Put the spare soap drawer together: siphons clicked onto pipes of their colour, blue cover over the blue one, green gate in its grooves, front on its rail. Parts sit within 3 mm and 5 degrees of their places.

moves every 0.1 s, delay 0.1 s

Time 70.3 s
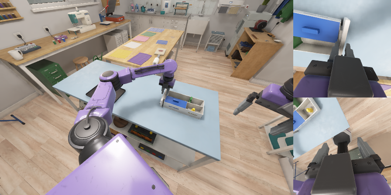C548 R593576288500600500572500430094e595520204 L534627373500600500409500541023e454578345 E545548

L500449500e507481501
L500452500
L500460500
L500472500
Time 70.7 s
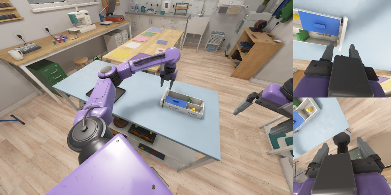C548 R593576288500600500572500430094e595520204 L534611373500600500409500541050e456571346 E545548

L500485500
hold
hold
hold
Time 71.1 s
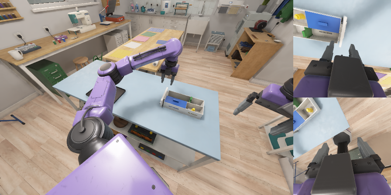C548 R593576288500600500572500430094e595520204 L534603373500600500409500541050e457568346 E545548

hold
hold
hold
hold
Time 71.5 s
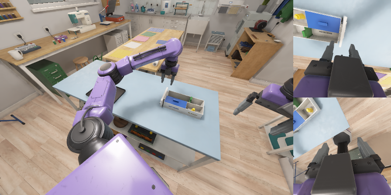C548 R593576288500600500572500430094e595520204 L534603373500600500409500541050e457568346 E545548

hold
hold
hold
hold
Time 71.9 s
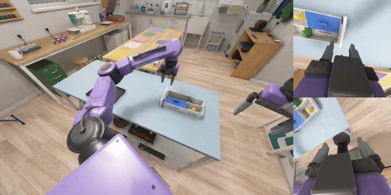C548 R593576288500600500572500430094e595520204 L534603373500600500409500541050e457568346 E545548

done
